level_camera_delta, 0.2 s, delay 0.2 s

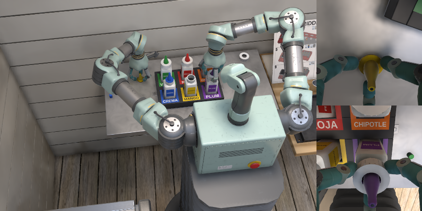R 212 1342 1125, 0 100 1, 92 0 -40, 40, tips 0 -26 145, 27 15 145, -24 15 145. L -119 1470 1224, 0 100 0, 82 0 -58, 34, tips 0 26 147, 21 -12 146, -22 -13 147. Base. Camera 1497, -2 81 58, 100 2 0

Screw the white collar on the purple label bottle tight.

R502503502500623500485t500527487i467480479m530481482 L500500500500500500501t500500500i500500500m500500500 B500500500
